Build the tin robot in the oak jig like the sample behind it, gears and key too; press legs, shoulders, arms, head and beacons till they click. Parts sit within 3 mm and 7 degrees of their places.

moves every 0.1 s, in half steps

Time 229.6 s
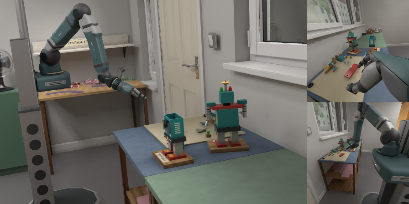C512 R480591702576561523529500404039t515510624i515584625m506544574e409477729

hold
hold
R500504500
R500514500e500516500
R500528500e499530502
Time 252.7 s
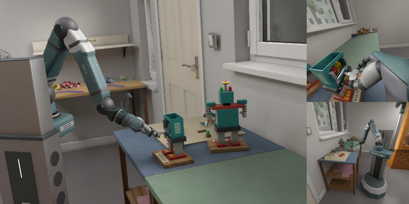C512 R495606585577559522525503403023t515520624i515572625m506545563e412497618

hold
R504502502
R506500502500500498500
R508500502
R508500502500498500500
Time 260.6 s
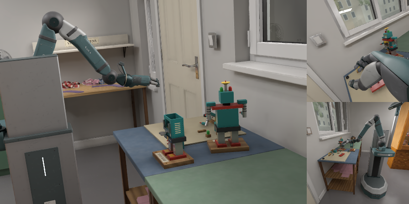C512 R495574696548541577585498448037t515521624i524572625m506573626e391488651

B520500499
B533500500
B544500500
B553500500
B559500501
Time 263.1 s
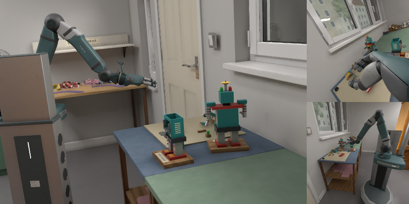C512 R493575697574541552558498419037t515521624i524572625m506573626e380488696

R500500502
hold
hold
hold
R529512499
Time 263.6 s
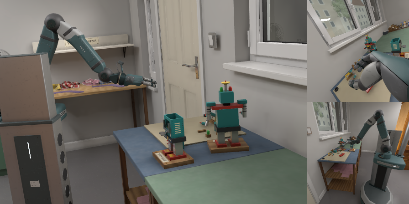C512 R493575697574541552558498419037t515521624i524572625m506573626e380488696

R563524496
R585536495
R592538493
R594538491
R596538492
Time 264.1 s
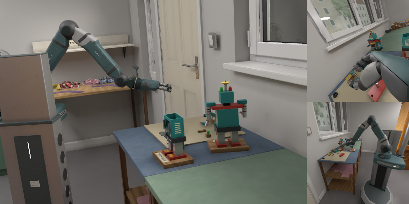C512 R515583696574541553559498419037t515521624i524572625m506573626e399499695

R596538492
R597538490
R597538490
R597538490499500498500
R597538490
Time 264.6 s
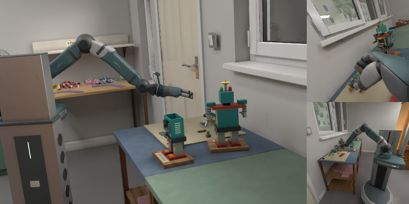C512 R541594695574541553559497419037t515521624i524572625m506573626e418519694

R597538490
R595536490
R589534490
R570528490
R547520493
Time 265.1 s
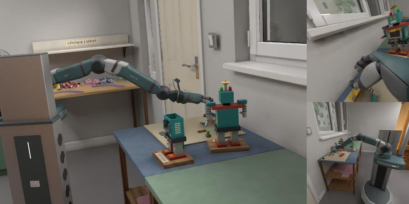C512 R566604693574542553559497419037t515521624i524572625m506573626e430545693

R524508493
hold
hold
hold
hold
hold
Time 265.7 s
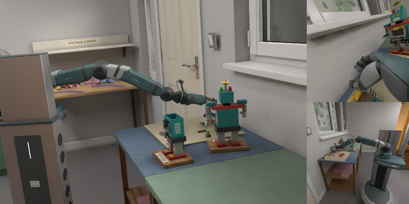C512 R569605692574541553559497419037t515521624i524572625m506573626e431551693

R498524500497500497500
R498548500495498495500
R498558500495498495500
R496552501497500495500
R496540499
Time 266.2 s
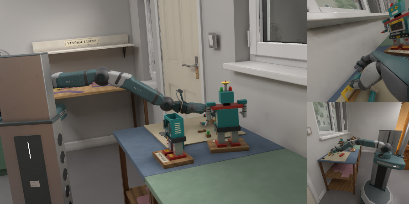C512 R568617692576540552559492420037t515521624i524572625m506573626e433559692

R500528500
R500516500500500500500
hold
hold
Rt500506500i500496500m500495500
hold
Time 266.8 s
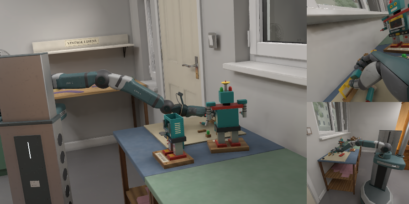C512 R568619692576540552559492420033t515523625i524571625m506570626e433562692

Rt500506500i500496500m500494500
Rt500505500i500496500m500494500
Rt500505500i500496500m500494500
Rt500504500i500496500m500494500
Rt500502500i500496500m500499500
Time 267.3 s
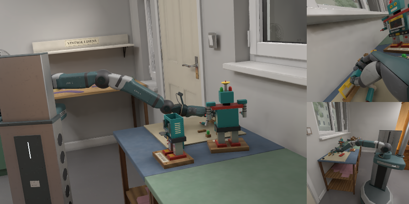C512 R568619692576540552559492420020t515529625i524565625m506564626e433562692

Rt500499500i500496500m500500499
Ri500495500
Rt500505499i500499500m500496499
Rt501513497i499498499m500493498
Rt501515496i499497498m500493498
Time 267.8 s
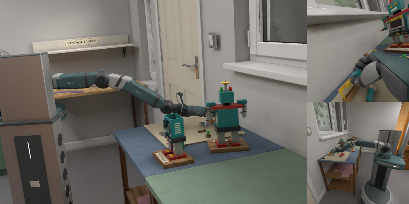C512 R568619692576540552559492420017t515530625i524563625m506563625e433562692

R498496501t501512497
R493476503498500501500t501512497i499495499m500493498
R482458508497498503500i499495499m500492497
R449466523494496509500t500512497
R418488536488492516500t500513496i499494498m499491496
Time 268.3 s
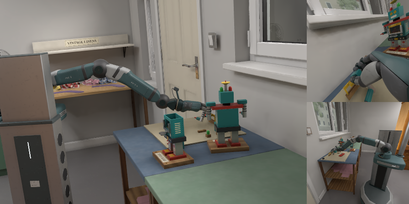C512 R560614695572545552562492422016t516531624i524562625m507563626e431549693

R404500543485490519500t500515495m499490496
R401502546485488519500i499493498
R402504549487488520500i499496499
R402504549487486520500
R402504549485486519500
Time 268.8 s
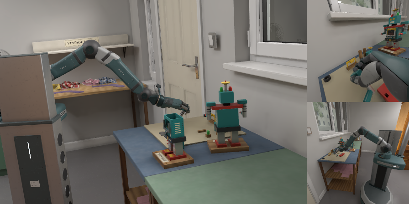C512 R533615707558563552571493430014t516533624i523560625m506563626e421524697

R402504549486484517500
R402504549486484517500
R402504549487484520500t499513496m500489495
R402504549487482520500
R402504549486480517500
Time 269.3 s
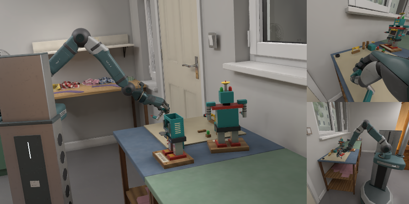C512 R505616718539577551581497442014t516533624i523560625m506563626e410509702

R402504549486480517500
R402504549487478520500
R402504549486478517500
R404504549486476517500
R404504549488476518500
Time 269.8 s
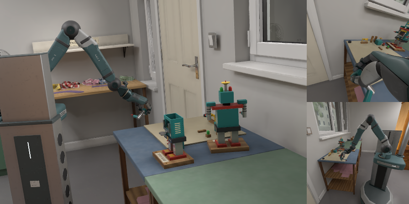C512 R478618730517588545591504460014t516533624i523560625m506563626e397498706

R411504547488476516500
R427504538489480512500t498513496m500488495
R448504529494484509500
R473502518497492505500
hold
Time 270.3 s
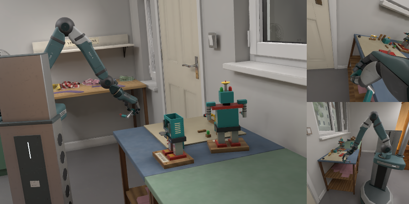C512 R463619736504591541596509472014t516532624i523560625m507563626e390494709

hold
R500500502
hold
hold
B500500504
B500500516
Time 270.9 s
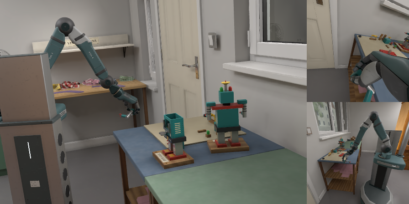C512 R463619738503591541596509473014t516532624i523560625m507563626e389494709

B500500533
Rt497513496i500498499m499488494 B500500549
R499500502 B500500560
B500500565
B500500566
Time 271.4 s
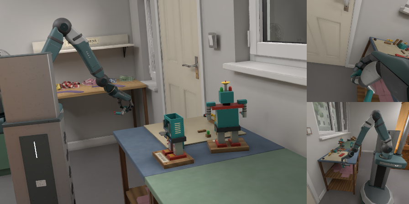C512 R449619761495591541599509493014t515532624i524560624m506563626e384494717

B500500561
B500500551
B500500537
B500500520
R501498498 B497500507
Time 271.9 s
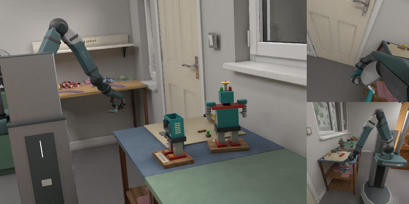C512 R437619774489591539599509507014t515532624i524560624m506563626e378494723

B486500503
B472500508
B458500514
B449499518
B443499520
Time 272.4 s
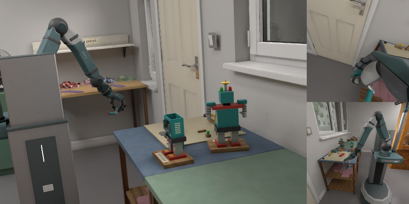C512 R439619759487591539599509512014t515532624i524560624m506563626e381494707

B441499520
B442499519
B449499518
B459499514
B471500509
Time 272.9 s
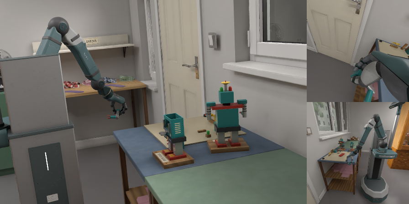C512 R442618739485591538598509518014t515532624i524560624m506563626e388494682

Ri500499500m499487494 B486500503
B492500499
B485500494
B470500488
B456501483
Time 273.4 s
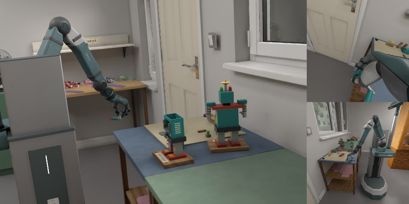C512 R448619727486591538598509516014t515532624i524560624m505563625e392494673

B447501480
Rt498508498i500502501m501490496 B442501480
B441501480
R501500498i500501500 B445501479
B452501482
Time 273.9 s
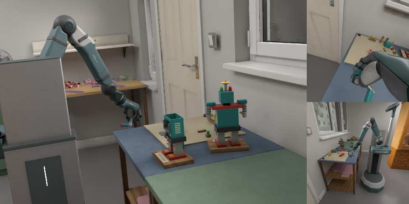C512 R466619691489591539599509508016t515531624i524561625m507563626e405494642

R499500502 B462501486
B475500492
hold
hold
Rt498511497i500499500m499490495
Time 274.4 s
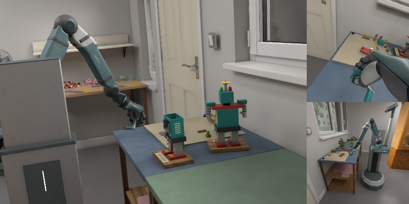C512 R469619682489591539599509506016t515531624i524561625m507563625e409494630

R501500498m499489495
Rt499511497
hold
hold
hold
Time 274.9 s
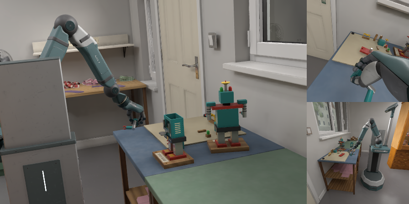C512 R470619681489591540599509506015t515531624i524560625m506563625e410494630

R500512500499496494500
R497526501500492488500
R497532501500490486500
R498530499500490486500
R498530499499490487500
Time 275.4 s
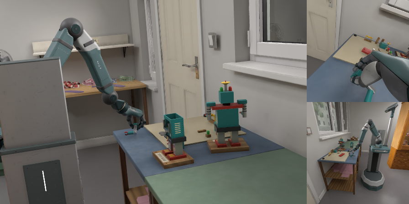C512 R469626681496592539599498514015t515531624i524560625m506563625e414497633

R498530499499492487500
R497526501
R499520502499498497500
R500510500
hold
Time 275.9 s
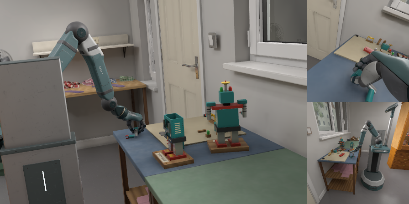C512 R469631681499592538598493517015t515532624i524561625m506562625e419502637

Rt499513496m500489495
Rt499514496i499498500m500488495
R500502500t499510497m500491496
Rt500503499i500499500m499497499
Rt500499500i500501500m499501500
Rt500496500i500504500m500503500
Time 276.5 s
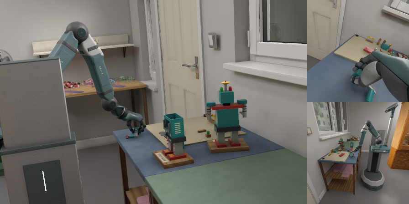C512 R469631681499593538598494517017t515531624i524561625m506564626e419502637

Rt500495500i500506500m500505500
Rt500492500i500509500m500507500
Rt500495500m500505500
Ri500504500m500502500
R500496500i500501500
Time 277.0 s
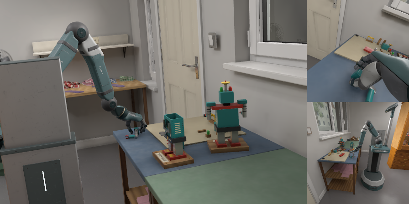C512 R469631681499593538598494517032t515524624i524570625m506571625e419502637

R500476500
R500454500
R500446500
R500454500
R500474500
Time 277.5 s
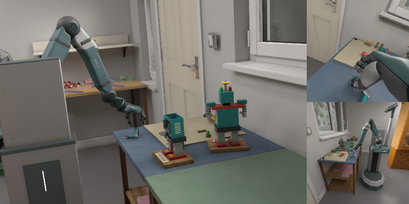C512 R469620681499592538598494517032t515523624i524570625m506570625e412495632

hold
hold
hold
hold
R477496521498490499500t500499500i500501500m500501500
R453492543495478497500
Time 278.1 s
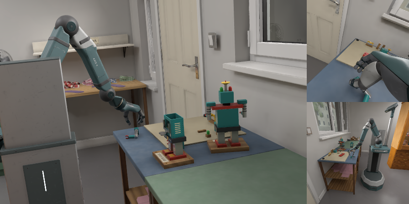C512 R466619684498593537597493522033t515523624i524571625m506571625e410494632

R437488556492472495500
R428488563491468496500
R424488565492466495500
R422488568492466495500
R420488567493466496500
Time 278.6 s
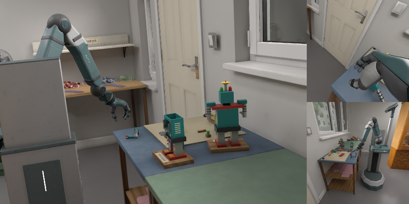C512 R447616700493596527585491551034t515523624i524571625m506571625e401492635

R420486567493466496500
R417486565494466494500
R415488564494464494500
R413488563493464493500
R413488563494466494500
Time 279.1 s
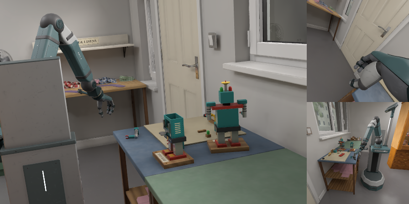C512 R425613716492598518564491577034t515523624i524571625m506571625e392491639

R410488561494466494500
R408488559496466492500
R407488558496466492500
R405488557496466492500
R405488557497466493500
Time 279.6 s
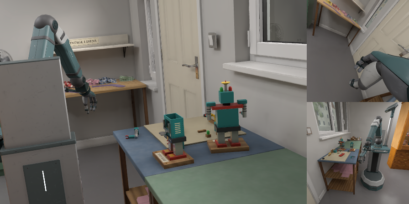C512 R402610731495599511535491593034t515523624i524571625m506571625e385491643

R403488556497468493500
R406488553497468493500
R413488548497472493500
R429492539499478494500
R448494528499484497500
